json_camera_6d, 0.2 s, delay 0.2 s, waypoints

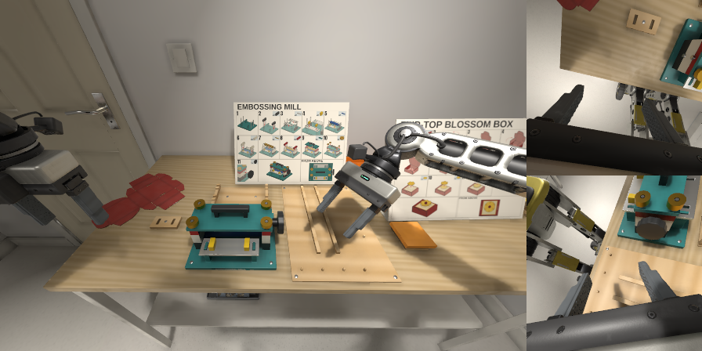R 160 97 391, -58 79 19, -46 -51 72, 70. L -336 72 308, 0 79 61, 100 0 1, 87. Base. Head 0 37. Camera 435, 0 -80 -61
{"right": {"position": [0.160, 0.097, 0.391], "rotation": [-0.671, -0.331, -0.664, -0.461, -0.514, 0.723], "gripper": 0.070}, "left": {"position": [-0.336, 0.072, 0.308], "rotation": [-0.007, -0.609, 0.793, 1.000, -0.004, 0.006], "gripper": 0.087}, "base": [0.000, 0.000, 0.000], "head": [-0.001, 0.650]}

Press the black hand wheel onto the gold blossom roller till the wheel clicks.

{"right": {"position": [0.180, 0.095, 0.380], "rotation": [-0.670, -0.206, -0.714, -0.571, -0.472, 0.672], "gripper": 0.070}, "left": {"position": [-0.336, 0.072, 0.308], "rotation": [-0.007, -0.609, 0.793, 1.000, -0.004, 0.006], "gripper": 0.087}, "base": [0.000, 0.000, 0.000], "head": [-0.004, 0.651]}
